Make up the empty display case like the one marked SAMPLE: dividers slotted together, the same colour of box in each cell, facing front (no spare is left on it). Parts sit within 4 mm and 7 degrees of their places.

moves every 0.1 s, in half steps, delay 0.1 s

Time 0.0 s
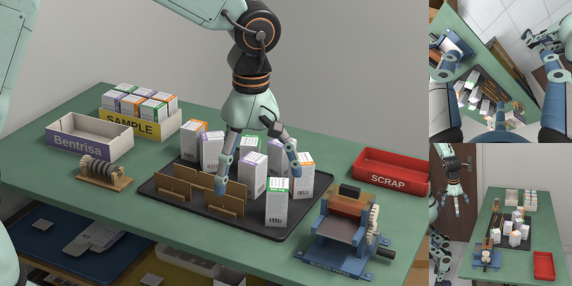C529 R513647490501600500401501511142t500418647i571541647m429541647e437548471

hold
R500494502
R501480502e500478498
R501468502e504462499
R501468504e505456497
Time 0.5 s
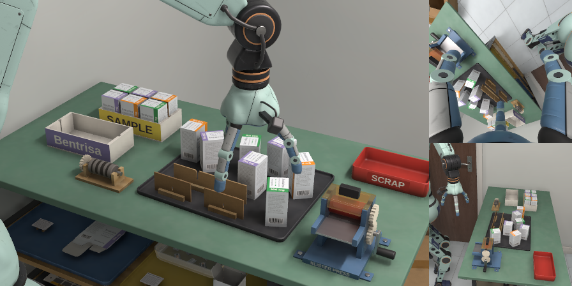C529 R513643490501600500401501511142t500418647i571541647m429541647e437543471

R500488502e504476499
R499498496
R498502491
hold
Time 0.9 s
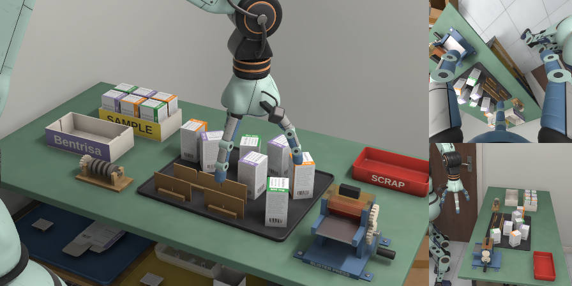C529 R513642490501600500401501511142t500418647i571541647m429541647e437540471

hold
hold
B503499495
B510498483
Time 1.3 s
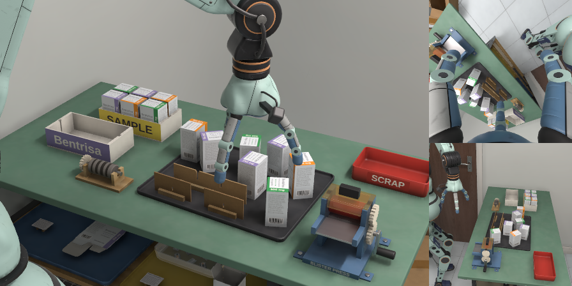C529 R513641489501600500401501512142t500418647i571541647m429541647e437541471

B518496466
B527494451
B533492440
B537491433
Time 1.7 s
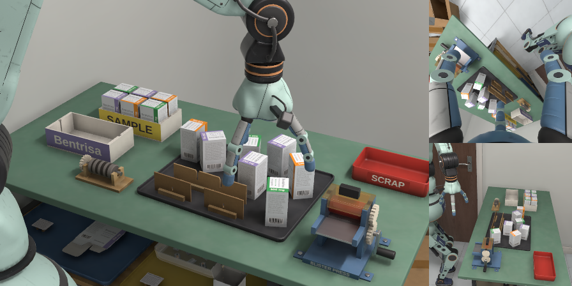C529 R520641485501600500403501525142t500418647i571541647m429541647e443540477

B537491431
B536491434
B531492443
B524494456
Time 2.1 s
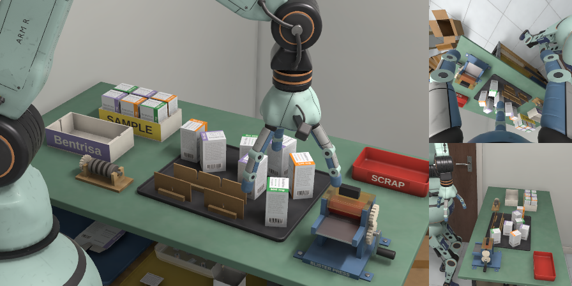C529 R530641477501600500410501543142t500418647i571541647m429541647e452540484

B516496470
B507498487
hold
hold
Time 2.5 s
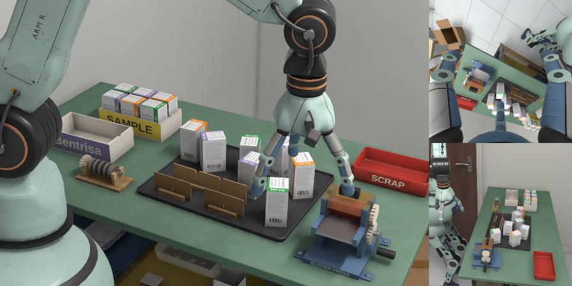C529 R533641474501600500412501548142t500418647i571541647m429541647e455541485

hold
hold
hold
hold
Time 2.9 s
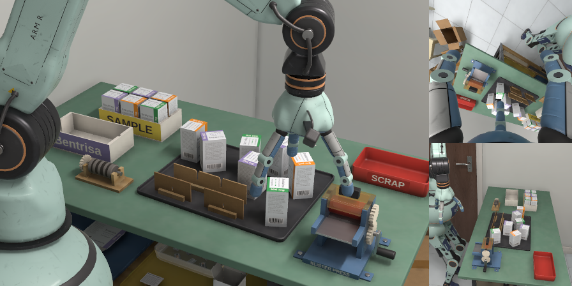C529 R532641474501600500412501548142t500418647i571541647m429541647e455540485

hold
R499502504500502500500t500511500i491495500m509495500
R495504511500504500500t500512500i490494500m510494500
R491508520500508500500t500511500i490495500m510495500
R489510528500514500500t500507499i491495499m509495499
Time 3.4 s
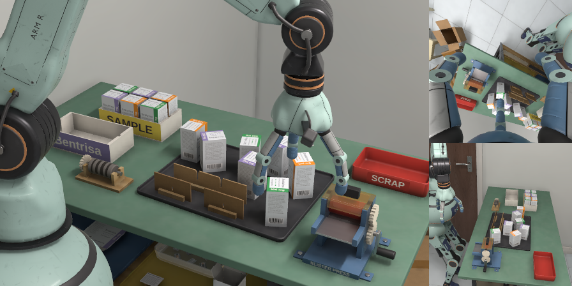C529 R531642476501600500414501551125t500430647i561535647m439535647e454540486

R484516537500520500500t500506500i491495500m509495500
R480520546500522500500t500505500i491494500m509494500
R478522554500524500500t500506500i490494500m510494500
R477522556500526500500t500507500i490494500m510494500
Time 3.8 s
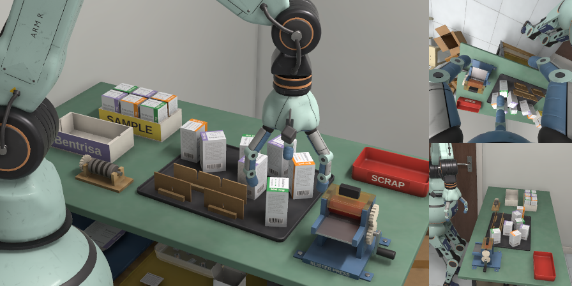C529 R527646486501600499423501564104t500437647i550529647m450529647e453540489

R477524556500526500500t500508500i490495500m510494500
R476524556502526500500t500508500i490494500m510494500
R476524556502528500500t500508500i490494500m510494500
R475524558502528500500t500508500i490494500m511494500
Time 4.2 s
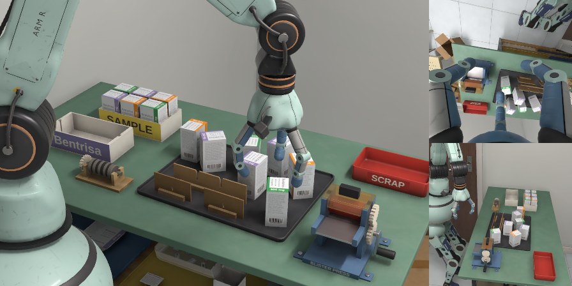C529 R523652498501600499438501578080t500446647i539522647m461522647e451540493

R475524558500526500500t500508500i489494500m511494500
R477524556500526500500t500511500i489494500m511494500
R477526556502526500500t500512500i489494500m511494500
R477526556502526500500t500512500i489494500m511494500
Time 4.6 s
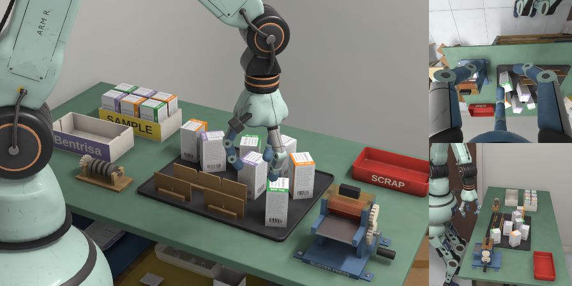C529 R518657511501600499455501589053t500458647i527515647m474515647e451540497

R476524556500526500500t500512500i490494500m510494500
R475524558500528500500t500513500i495497500m505497500
R476526556502528500500t500513500i496498500m504498500
R477526556502526500500t500504500i497498499m503498499
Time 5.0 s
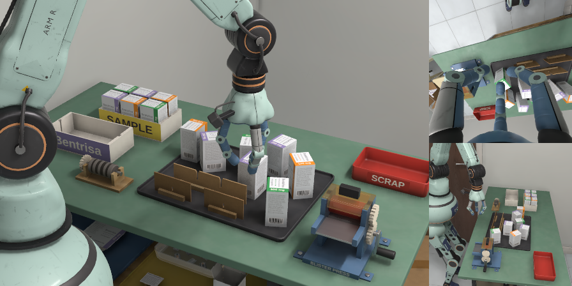C529 R513663523500600499474501597030t500474647i518511647m482510647e452542501

R477524556502526500500t500506497i489493495m511494495
R477526556500526500500t500505500i499499500m500500499
R477526556500526500500t500507498i494497497m506497497
R477526556502526500500t500510496i490494494m510494494
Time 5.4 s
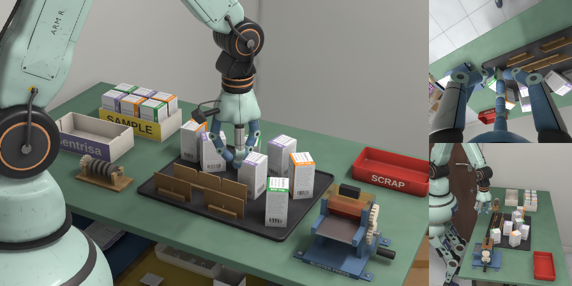C529 R508668536500600499493501600017t500481646i513507645m487508645e454544507

R476528556502526500500t500500501i504502502m496502502
R476528556502526500500i507504503
R476528556500526500500
R477528556500526500500
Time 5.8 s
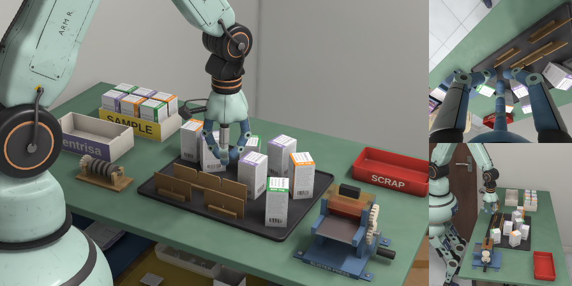C529 R503674548500600499513501599020t500481647i515508646m485509646e456547514

R477528556502526500500
R478528554502526500500
R478530554502526500500
R478532554500526500500
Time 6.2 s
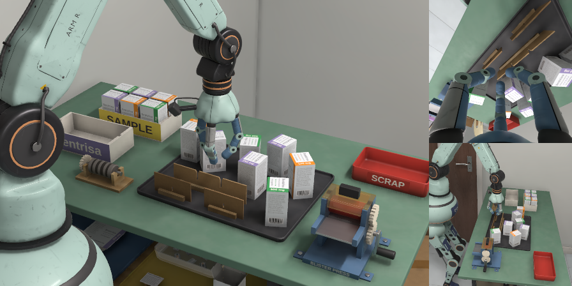C529 R498681560500600500532500595023t500481647i517509646m483510647e457552522

R479532550500524500500
R480530545502520499500
R485526535502516499500
R489524528500512500500
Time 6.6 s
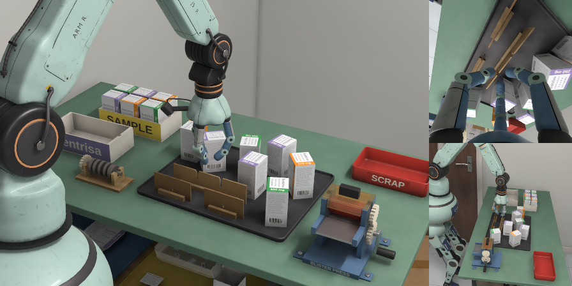C529 R494687570501600500547500588023t500481647i517510646m483510647e458557529

R494518515500508500500
R496512507502504500500
R498506501
hold
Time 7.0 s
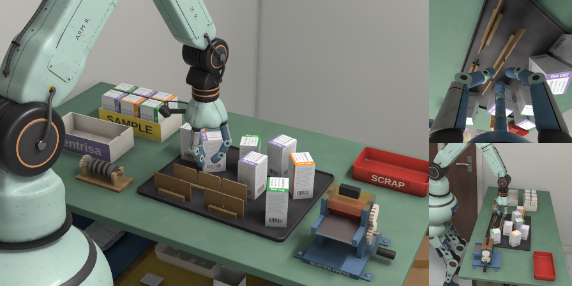C529 R493690572500600500550500586023t500481647i517510646m483510647e458559532

R502500500500500500500
hold
R500502500
R498510501
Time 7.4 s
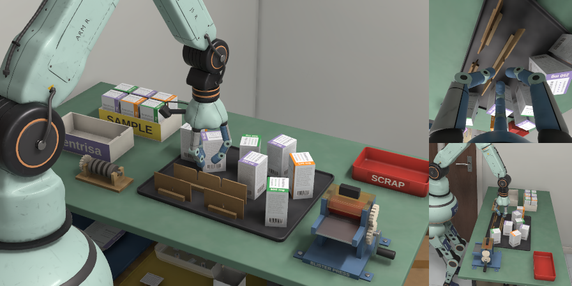C529 R493690572500600500550500586023t500481647i517510646m483510647e459559532

R497522503
R497534505500500498500
R497540503
R498534501
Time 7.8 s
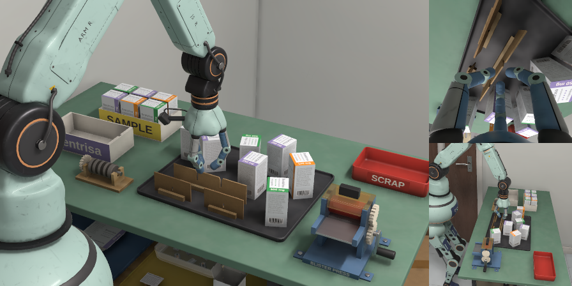C529 R493697573501600500550499586023t500481647i517510646m483510647e460563535

R500526500
R500512500
hold
hold
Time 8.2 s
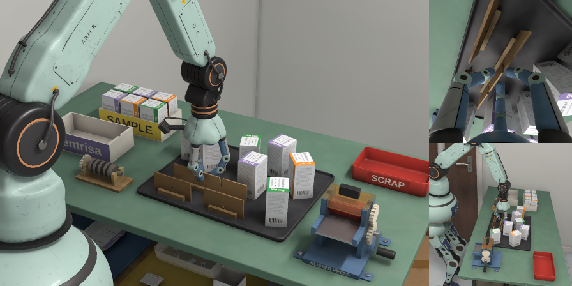C529 R493700573501600500550499586023t500481647i517510646m483510647e462565537

R500500500t500506500i496498500m504498500
hold
Rt500506500i496498500m505497500
Rt500506500i496497500m505497500
Rt500506500i496498500m505497500
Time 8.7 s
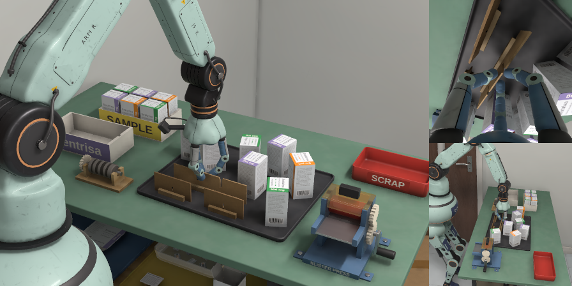C529 R493700573501600500550499586013t500487647i513508647m487507647e462565537

Rt500506500i496497500m505497500
Rt500501499i495497499m501499499
Ri495497500
Ri494496499
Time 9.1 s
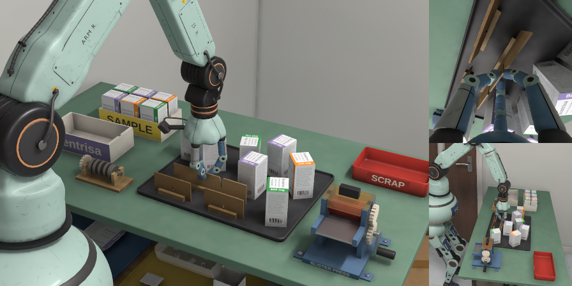C529 R493700573501600500550499586007t500490648i510506647m490506647e462565537

Rt500507497i495497497m507496497
Rt500516492i486491489m517490490
Rt500524486i477485480m526485481
R500498500t500525484i475483478m525483479
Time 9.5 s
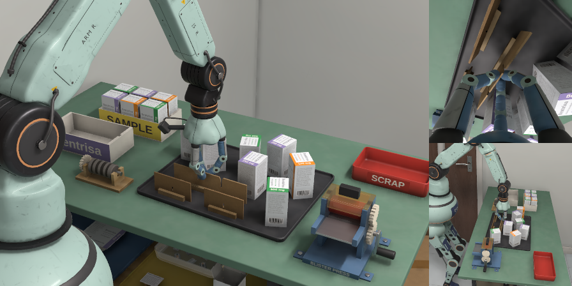C529 R493700573501600500550499586001t500491646i506505646m494505645e462565537

R500482500i476483479
R500462502t500523485m523483480
R497442503
R487432509i477483479
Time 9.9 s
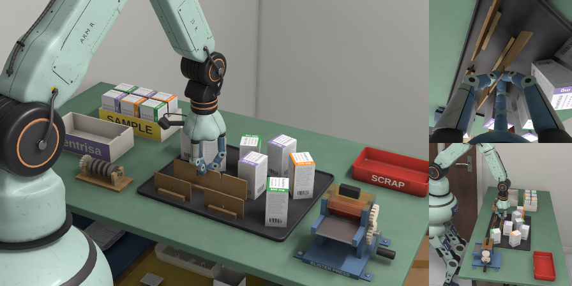C529 R493695573501600500550499586000t500492646i506505646m495505645e459561533

R460434529
R432444549500498502500
R414458561
R404468568500498502500i477482479m522482480
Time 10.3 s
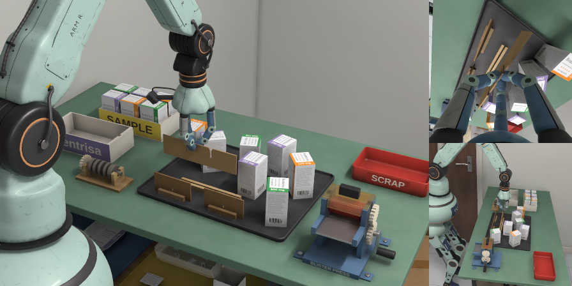C529 R482681581501600500550499587000t500492646i506505645m495505645e449554532

R399478571501498502500
R397484573501498502500
R397490571501496502500
R397494571
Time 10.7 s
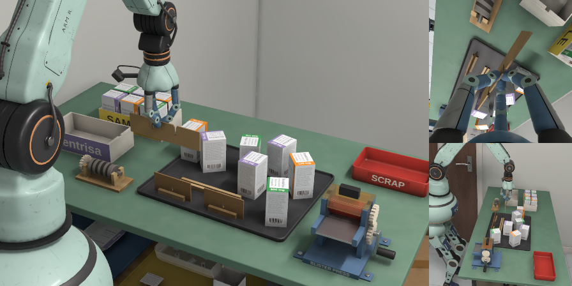C529 R460676597500600501549499587000t500492646i506505645m495505645e439555537

R399496573501498502500
R396498575501498502500i478482479m521481480
R397504573501498502500
R397508573501498502500
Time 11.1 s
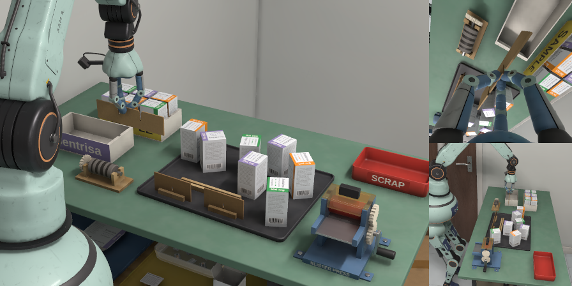C529 R438676613499600501547499588000t500492646i506504645m495505645e429560546

R400514569501496502500
R410520562i479481480m521481481
R437524544501498502500
R463522526
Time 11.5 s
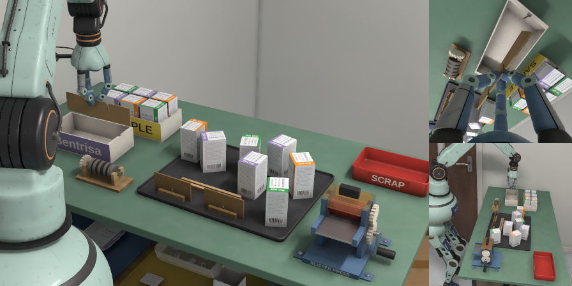C529 R418679627498600501545500589000t500492646i506504645m495504645e421570555

R484514513
hold
R500500500502500500500
hold
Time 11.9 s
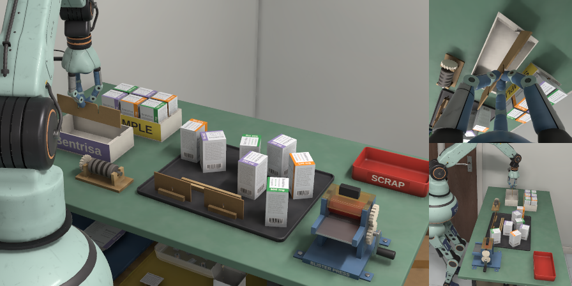C529 R414681629498600501545500589000t500492646i506504645m495504645e420571556

hold
R498510501i480481481m520481481
R495518503498502501500
R496522501
